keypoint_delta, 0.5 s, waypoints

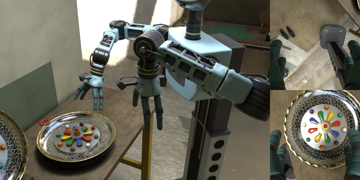R -211 660 1022, -28 90 -33, -77 -1 64, 112, tips 19 -67 131, 19 67 131, -19 66 131, -19 -66 131. L 40 462 654, 0 100 0, -27 0 96, 112, tips 19 66 131, 19 -66 131, -19 -66 131, -19 66 131. Base. Camera 919, 0 50 87, 100 -1 0

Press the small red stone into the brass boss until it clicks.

R510492503501500500501500500t500500500i500500500m500500500r500500500 L499500500500501500500501500 B500500500
